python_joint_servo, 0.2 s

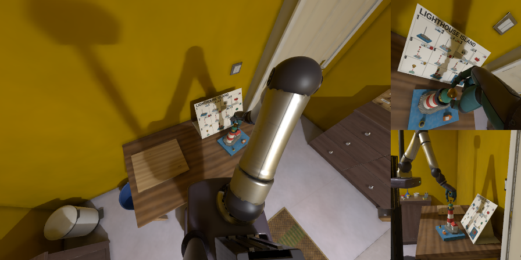R joints 22 39 -3 112 -76 -19 52, 525 -142 1049, 0 0 -100, 100 7 0, 15, tips 8 25 125, 23 66 126, 7 45 69, -10 42 62, -21 40 56. Torso joints 878. Base. Camera 14 149 1752, 56 -3 -83, -5 -100 0
arm.servo_j([0.391, 0.685, -0.055, 1.957, -1.319, -0.334, 0.910])
arm.gripper.move(0.015)
arm.move_thumb(0.008, 0.025, 0.125)
arm.move_index(0.023, 0.066, 0.126)
arm.move_middle(0.007, 0.045, 0.069)
arm.move_ring(-0.010, 0.042, 0.062)
arm.move_little(-0.021, 0.040, 0.056)
torso.move(0.878)
base.move(0.000, 0.000, 0.000)

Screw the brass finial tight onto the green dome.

arm.gripper.move(0.004)
arm.move_thumb(0.000, 0.034, 0.124)
arm.move_index(0.030, 0.058, 0.125)
arm.move_middle(0.007, 0.045, 0.068)
arm.move_little(-0.021, 0.040, 0.055)
